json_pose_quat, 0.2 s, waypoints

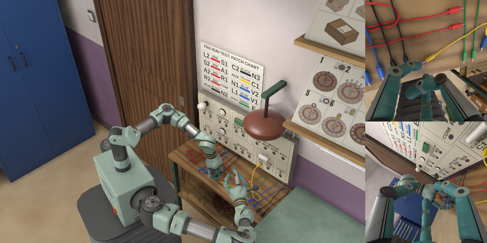R 522 -134 213, 44 89 14, 6 13 -99, 40, tips 0 -28 146, 24 14 147, -25 14 146. L 536 16 55, 15 -21 -97, 54 -80 26, 28, tips 0 -29 102, 16 -10 147, -17 -9 146. Base. Camera -242 -1092 1551, 36 69 -63, 85 -51 -7
{"right": {"position": [0.522, -0.134, 0.213], "rotation": [0.736, -0.637, 0.149, -0.172], "gripper": 0.040, "thumb": [0.000, -0.028, 0.146], "index": [0.024, 0.014, 0.147], "middle": [-0.025, 0.014, 0.146]}, "left": {"position": [0.536, 0.016, 0.055], "rotation": [0.124, 0.948, 0.289, 0.041], "gripper": 0.028, "thumb": [0.000, -0.029, 0.102], "index": [0.016, -0.010, 0.147], "middle": [-0.017, -0.009, 0.146]}, "base": [0.000, 0.000, 0.000]}

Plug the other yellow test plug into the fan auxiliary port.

{"right": {"position": [0.521, -0.135, 0.213], "rotation": [0.735, -0.637, 0.150, -0.175], "index": [0.024, 0.013, 0.146]}, "left": {"position": [0.539, 0.011, 0.047], "gripper": 0.029}}
